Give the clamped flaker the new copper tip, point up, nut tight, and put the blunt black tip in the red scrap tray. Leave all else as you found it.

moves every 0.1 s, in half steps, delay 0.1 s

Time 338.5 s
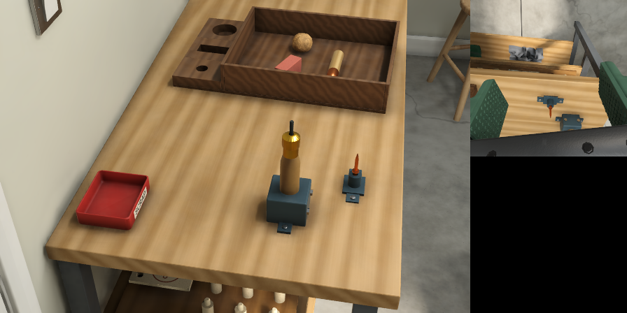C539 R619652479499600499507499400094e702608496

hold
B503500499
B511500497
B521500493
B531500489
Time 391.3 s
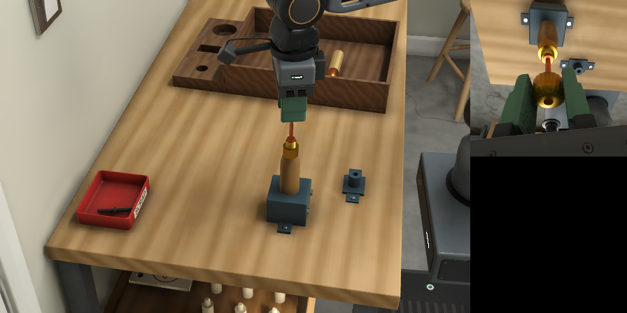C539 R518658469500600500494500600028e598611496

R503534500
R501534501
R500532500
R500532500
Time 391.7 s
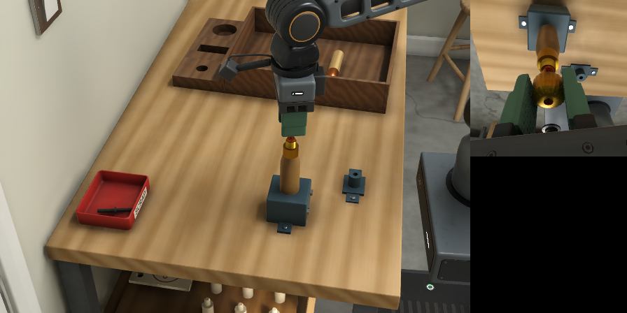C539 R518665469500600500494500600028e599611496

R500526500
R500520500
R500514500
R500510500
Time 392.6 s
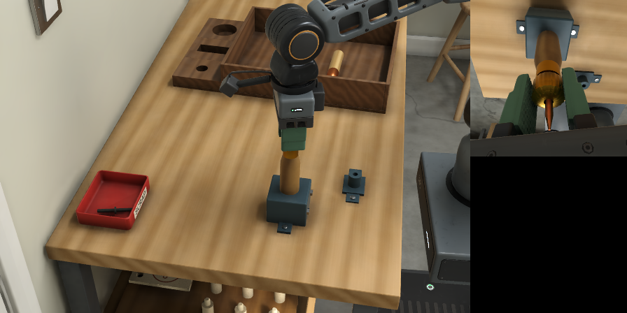C539 R518671469500600500494500600028e598611495

R500502500501606501500
R500502500501608501500
R499502501501608501500
R499502501501608501500
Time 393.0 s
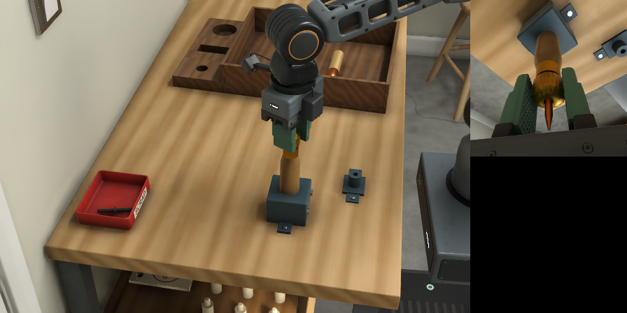C539 R518671469500600500571500570028e598611495

R499502501501608501500
R499502501501608501500
R500502503503608500500
R501502501503608500500
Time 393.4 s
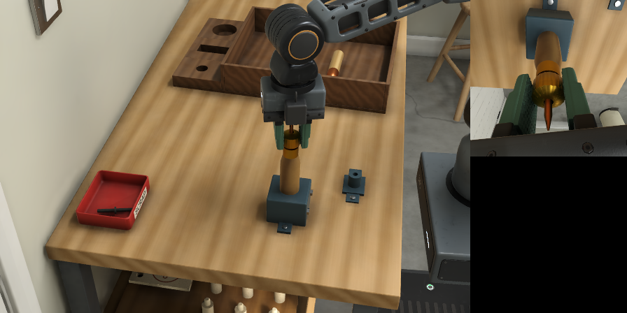C539 R518671469500600499600500495028e598611495

R501502501503608500500
R501502501503608500500
R501502501503608500500
R501502501501608501500
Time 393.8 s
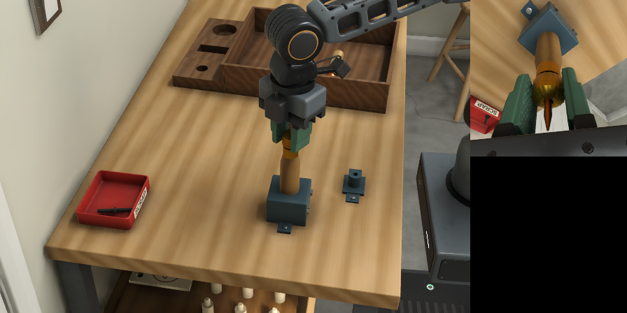C539 R518672469500600499565500424028e598611495

R501502501503610500500
R501502501503608500500
R501502501503608500500
R503502500503608500500
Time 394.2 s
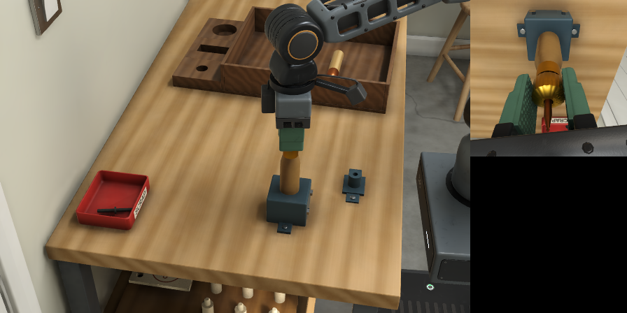C539 R518672469500600499488499401028e598611495

R503502500503608500500
R501502499503608500500
R501502499503608500500
R501502499501608499500
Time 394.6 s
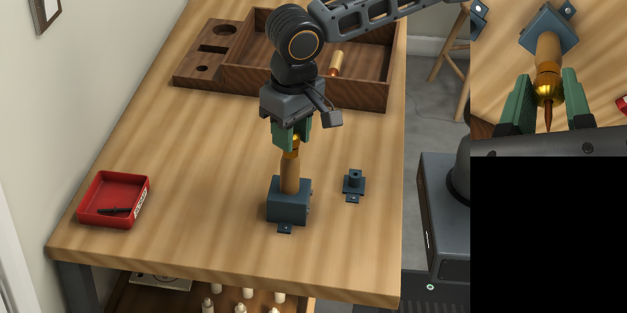C539 R518672469500600499419499441028e598611495

R501502499501608499500
R501502499501608499500
R501502499501608499500
R501502499501608499500
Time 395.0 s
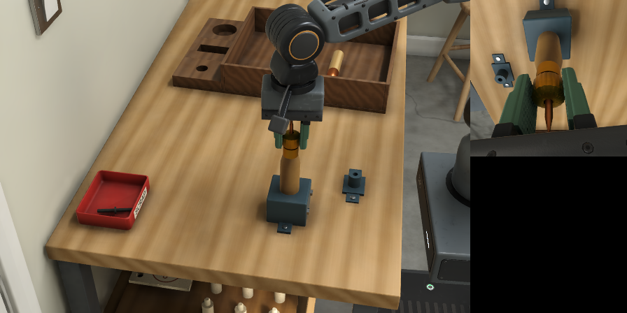C539 R518672469500600500402500519028e598611495

R501502499501608499500
R501502499501600499510
R500502500501562499508
hold
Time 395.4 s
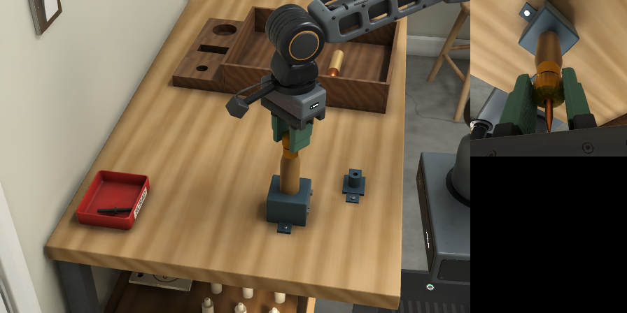C539 R518672469500600500442500581028e598611495

hold
R500500500500500500500
hold
R500500500500492500500
R500500500500454500500
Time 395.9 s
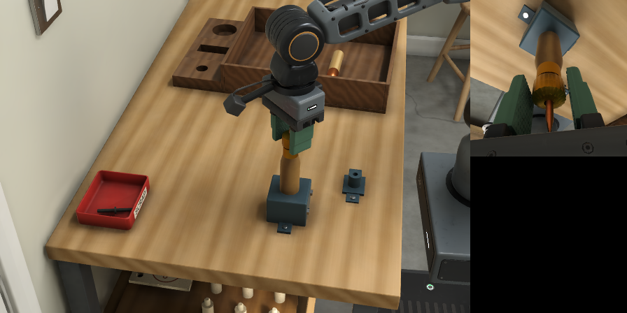C539 R518672469500600500445500584036e598611495

R500500500500414500500
R500498500500396500500
R500500500499392499500
R500500500499392499500
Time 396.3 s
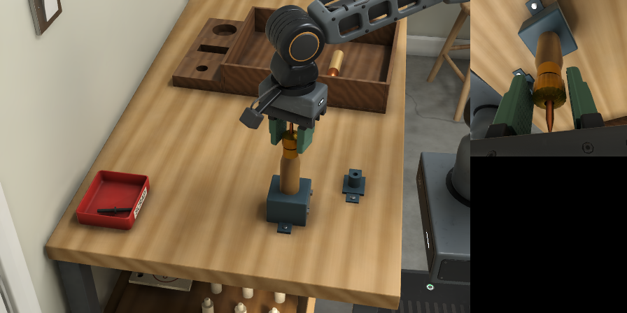C539 R518672469500600500410500543036e598611495

R499500501500394500500
R500498500500394500500
R500500500499392499500
R500500500499392499500
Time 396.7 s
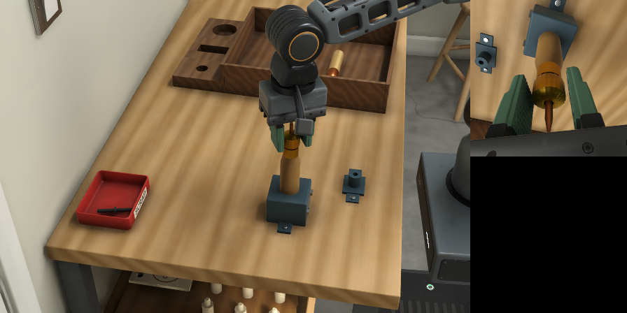C539 R518672469500600500407500463036e598611495

R500500500500392500500
R500500500500394500500
R500500500499394499500
R499500501499394499500
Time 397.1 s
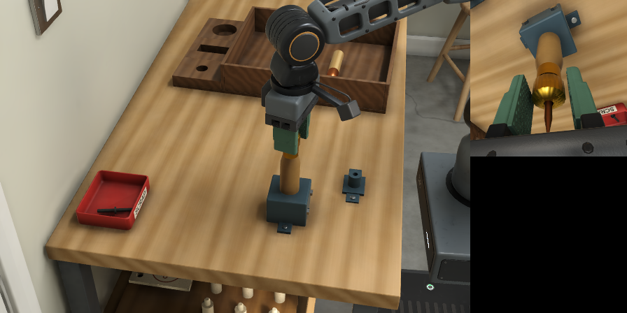C539 R518672469500600500464500407036e598611495

R500500500500394500500
R500500500500392500500
R500500500499392499500
R500500500499394499500
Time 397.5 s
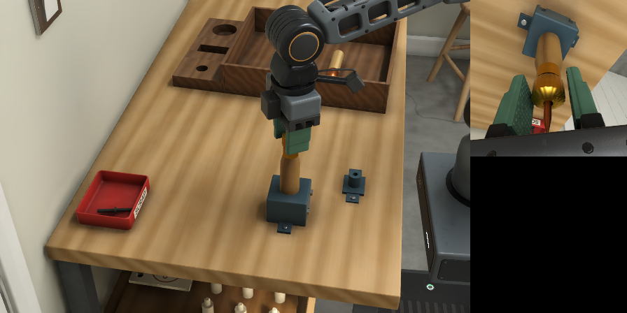C539 R518672469500600500544500410036e598611495

R500500500500394500500
R501498501500392500500
R500498500499392499500
R500500500499394499500
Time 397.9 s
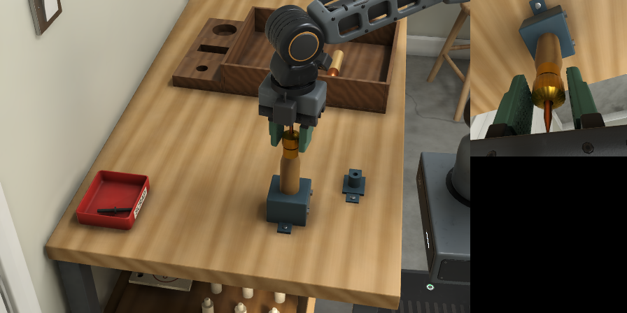C539 R518672469500600500596500471036e598611495

R500500500500394500500
R500500500500394500500
R500500500499394499500
R500500500499392499500
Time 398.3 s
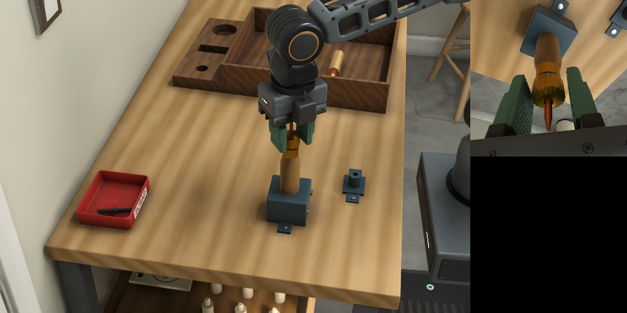C539 R518672469500600500586500551036e598611495

R500500500500394500500
R500500500499394501500
R500500500499400499500
R501500501500438500500
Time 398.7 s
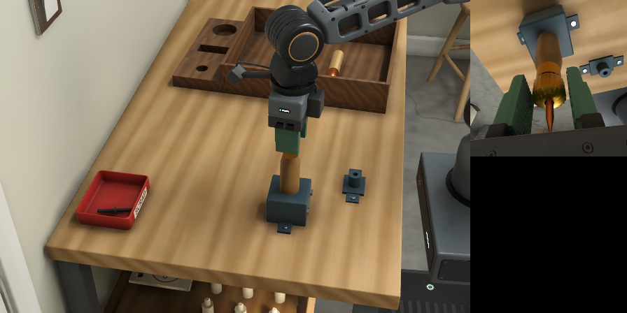C539 R518672469500600500522500598036e598611495

R500500500500480500500
hold
R499500501500500500463
hold
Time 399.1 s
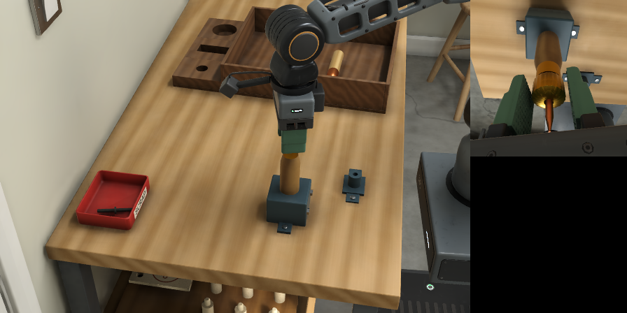C539 R518672469500600500494500600036e598611495

hold
hold
hold
hold
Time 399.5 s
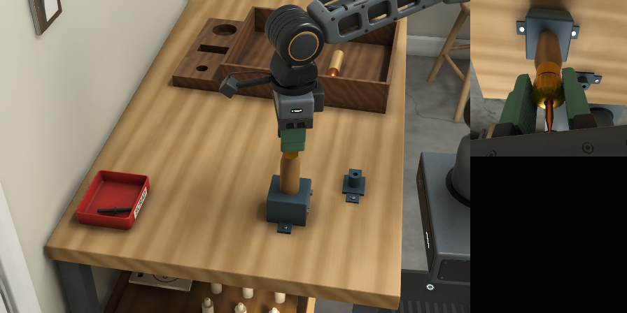C539 R518672469500600500494500600029e598611495

hold
hold
R500500500500546500500
R500500500500592500500
R500500500500606500500
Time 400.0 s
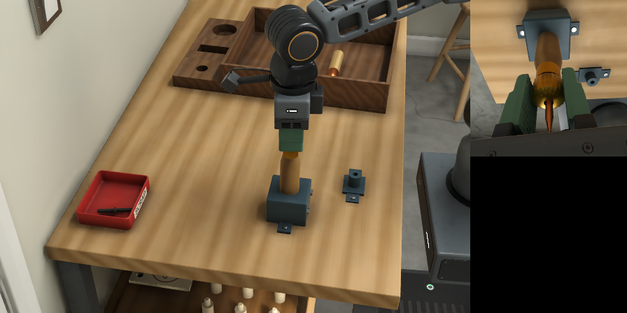C539 R518672469500600500518500598028e598611495

R501500501501608501500
R501500501501606501500
R501500501501606501500
R501500501503608500500
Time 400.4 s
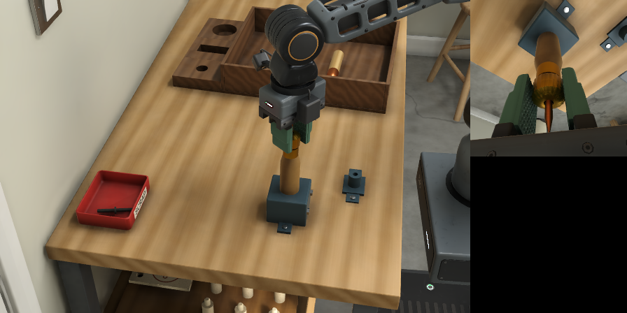C539 R518672469500600499584500554028e598611495

R501500501503608500500
R501500501503606500500
R501500501503606500500
R501500501503608500500
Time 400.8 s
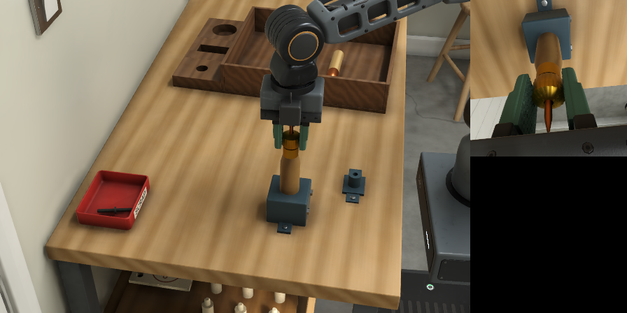C539 R518672469500600500597500475028e598611495

R501500501501608501500
R501500501501606501500
R501500501503606500500
R501500501503608500500
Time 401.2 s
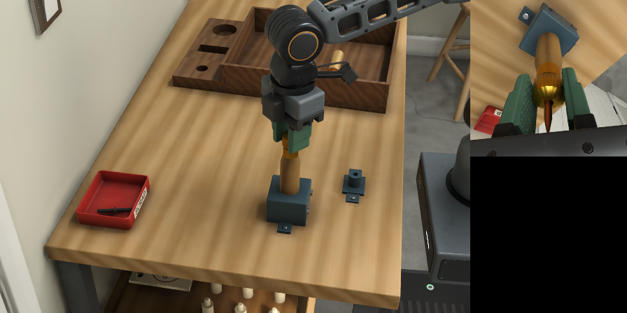C539 R518672469500600499548499412028e598611495

R501500501503608500500
R501500501503606500500
R501500501503608500500
R501500501503606500500
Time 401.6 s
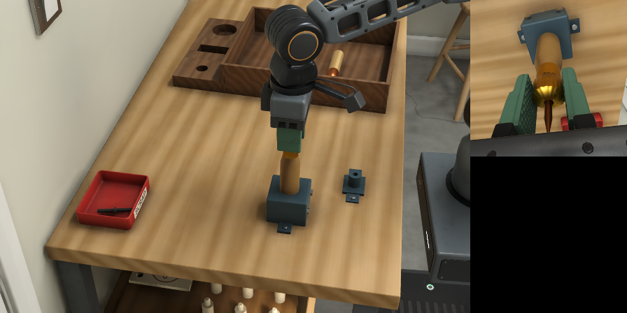C539 R518672469500600499468499405028e598611496

R501500501503606500500
R500500500503608500500
R500500500503608500500
R500500500501606499500
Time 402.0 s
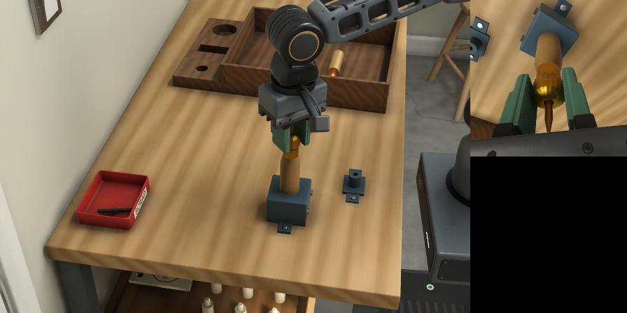C539 R518672469499600499408499460028e598611496

R500500500501606499500
R500500500501606499500
R500500500501608499500
R500500500501608499500
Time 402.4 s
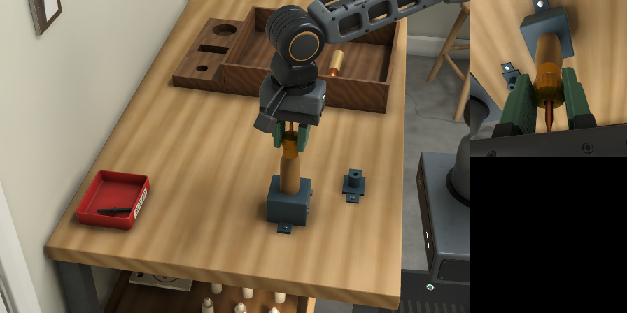C539 R518672469499600499408500539028e598611495

R500500500501600499510
R500500500501560499508
R500500500501520499500
hold
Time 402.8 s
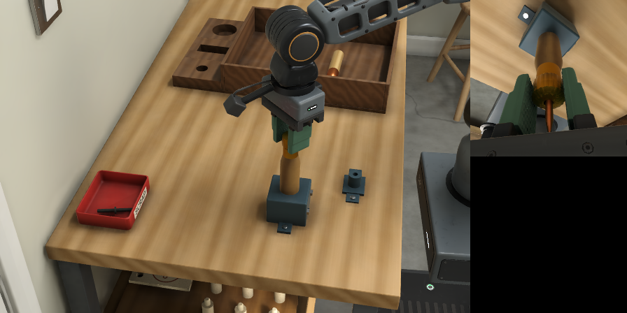C539 R518672469500600500445500583028e598611495

hold
hold
R500500500500492500500
R500500500500454500500
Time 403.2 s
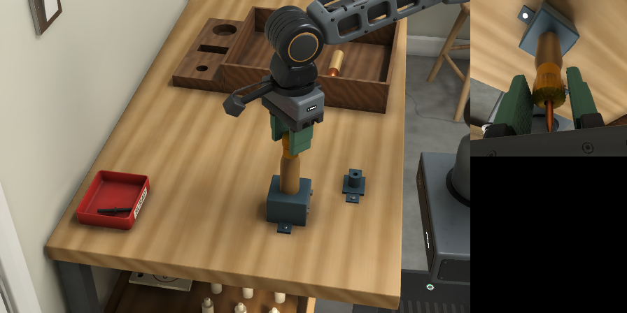C539 R518672469500600500444500583036e598611495

R501500501500414500500
R501500501499396499500
R500498500499394499500
R500500500499394499500
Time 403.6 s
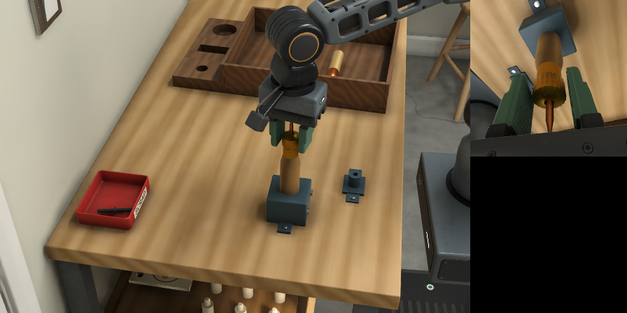C539 R518672469500600500406500533036e598611495

R500500500500394500500
R500500500500392500500
R500500500499394499500
R500500500499394499500
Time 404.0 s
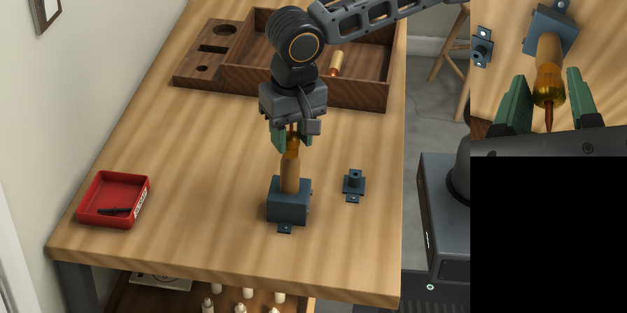C539 R518672469500600500411500453036e598611495

R499500501499392499500
R500500500500394500500
R500500500500394500500
R500498500499392499500
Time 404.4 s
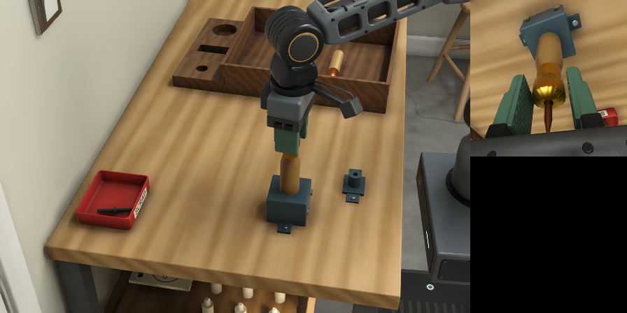C539 R518672469500600500474500404036e598611495

R500500500499392499500
R500500500499394499500
R500500500500394500500
R500500500500394500500
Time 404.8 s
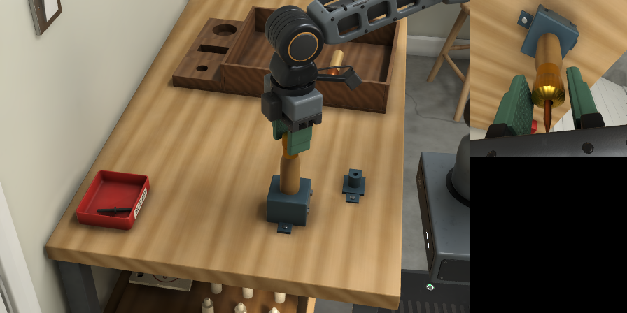C539 R518672469500600500553500415036e598611495

R500500500499394499500
R500500500499392499500
R500500500500392500500
R501498501500394500500
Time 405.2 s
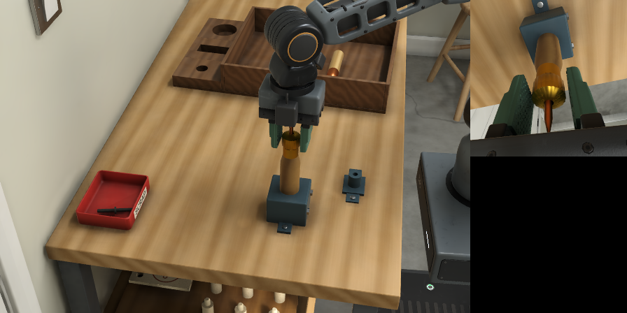C539 R518672469500600500598500482036e598611495

R501500501499394499500
R500500500499392499500
R500500500500394500500
R500500500500394500500
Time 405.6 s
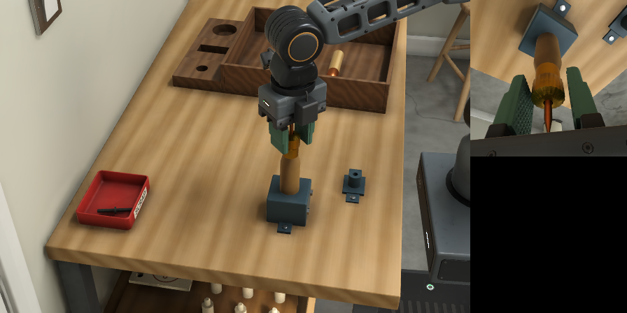C539 R518672469500600500580500560036e598611495

R500500500499394499500
R500500500499394499500
R500500500499400499500
R500500500500438500500
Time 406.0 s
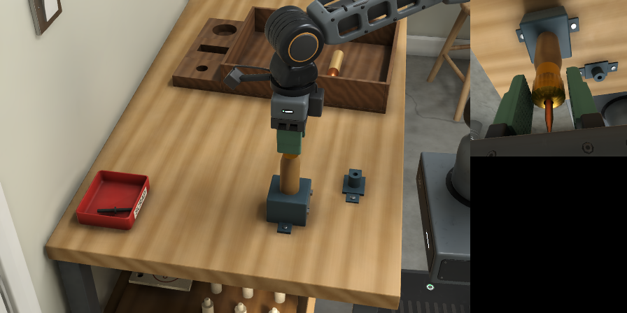C539 R518672469500600500512500599036e598611495

hold
R500498500499498501500
R499498501499500501463
hold
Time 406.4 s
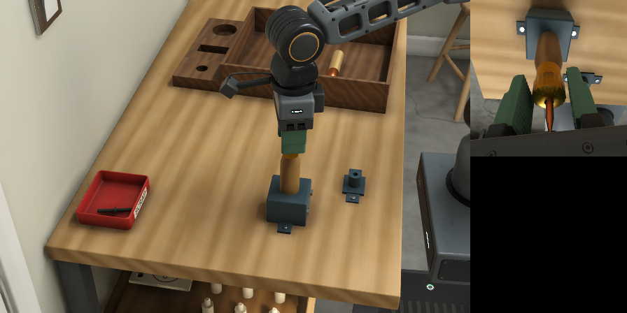C539 R518672469500600500494500600036e598611495

R500502500
hold
hold
hold
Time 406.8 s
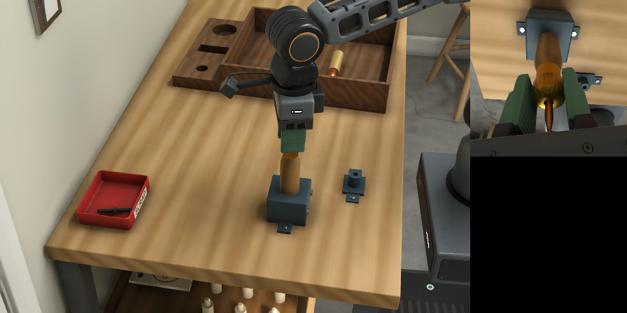C539 R518672469500600500494500600029e598611495

hold
hold
R500498500501546499500
R500500500501592499500
R500500500500606500500
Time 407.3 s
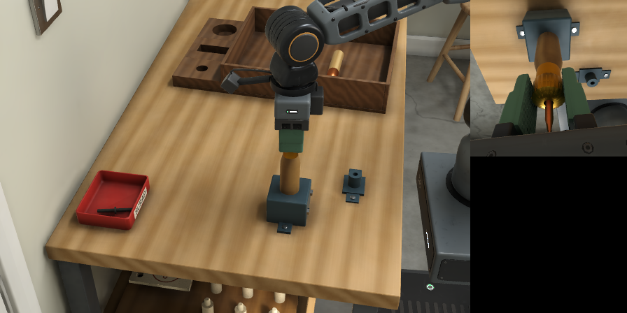C539 R518672469500600500519500598028e598611495

R500500500500606500500
R501500501503606500500
R501500501503608500500
R501500501503608500500
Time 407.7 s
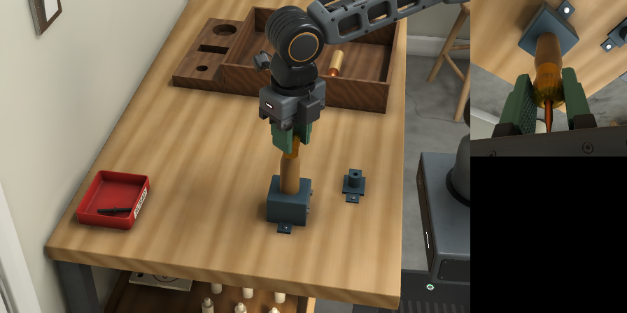C539 R518672469500600500584500553028e598611495

R501500501503606500500
R501500501503606500500
R501500501501606499500
R501500501500608500500
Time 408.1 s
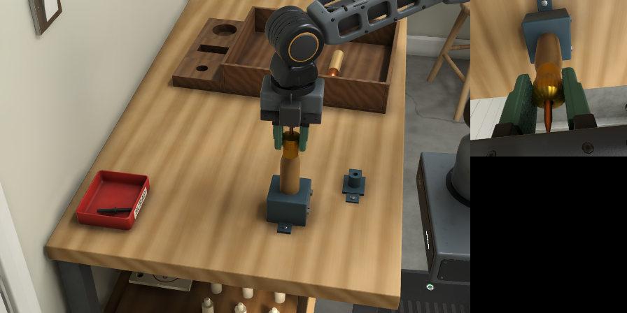C539 R518672469500600500597500475028e598611495

R501500501503608500500
R501500501503606500500
R501500501501606501500
R501500501501606501500
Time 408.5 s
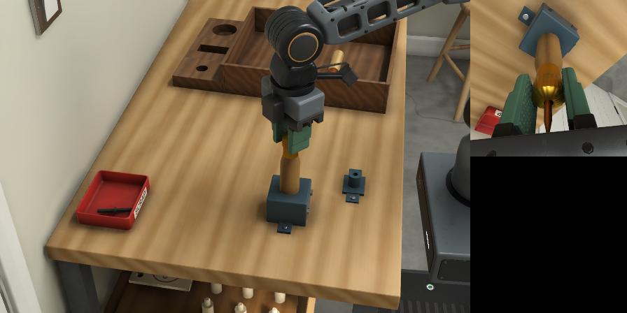C539 R518672469500600499547499412028e598611495

R501500501503606500500
R501500501503606500500
R501500501503608500500
R501500501503608500500
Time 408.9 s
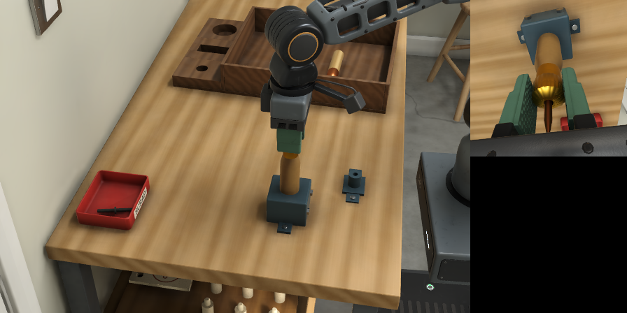C539 R518672469500600499467499405028e598611495

R501500501503606500500
R500500500503606500500
R500500500503606500500
R500500500501608499500
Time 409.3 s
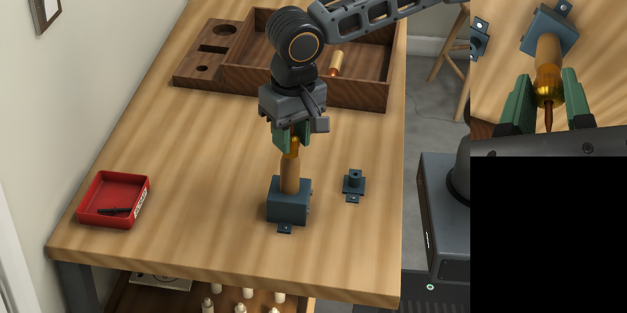C539 R518672469500600499409499459028e598611496

R500500500501608499500
R500500500501608499500
R500500500501606499500
R500500500501606499500
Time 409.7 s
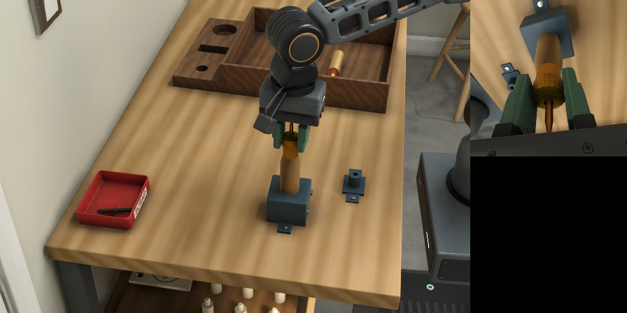C539 R518673469500600499405500530028e598611495

R500500500501600499510
R500500500501562499508
R500498500501522499500
hold
